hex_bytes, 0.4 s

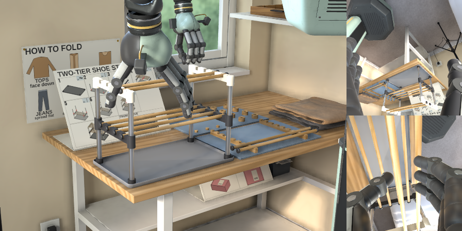R 53 315 1687, 12 98 -17, 56 -21 -80, 30, tips 0 -25 145, 23 22 147, 0 22 147, -23 23 146. L -42 261 954, 4 96 26, -99 0 14, 126, tips 0 76 145, 23 -74 147, 0 -74 147, -23 -74 147. Base. Camera 666, 0 29 96, 100 -1 0

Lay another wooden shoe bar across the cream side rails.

C9F84D86D7A67EC802C2F8008008008008008008008008008008008007F7803800800800800000800800800800800800800800800800800800800800800
